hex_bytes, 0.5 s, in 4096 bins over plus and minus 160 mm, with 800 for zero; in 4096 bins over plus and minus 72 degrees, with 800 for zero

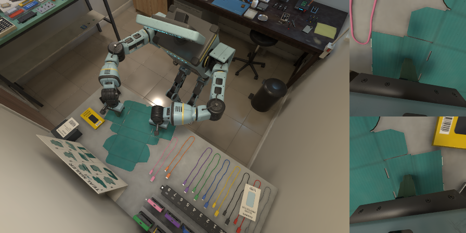R -385 1017 510, -3 99 -13, -94 1 33, 0. L -99 1018 412, -1 100 -1, -95 0 32, 0. Base. Camera 1883, -1 90 44, 100 1 0

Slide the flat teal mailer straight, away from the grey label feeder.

58576A7717EF7CA89EFF56ED7837EE8067FE8A5FFF800800800
